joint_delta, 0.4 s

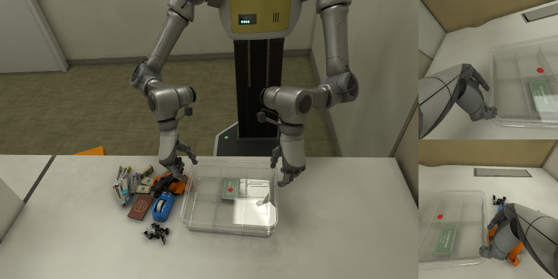R joints 27 38 -28 109 34 -81 78, 653 -224 832, -3 48 -88, 88 -39 -25, 28, tips 14 20 134, 16 83 135, 7 47 80, -11 43 71. L joints 39 12 -34 95 17 -98 73, 665 46 830, -16 -30 -94, -90 -34 26, 28, tips 14 -20 134, 16 -80 135, 7 -47 80, -11 -44 71. Torso joints 700. Camera 1240 -21 1546, -70 -15 -69, -11 99 -11

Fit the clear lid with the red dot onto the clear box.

R498499501500504508496485t500499500i503492500m500500500r500500500 L501497498498502509498485t500499500i503508500m500500500r500500500
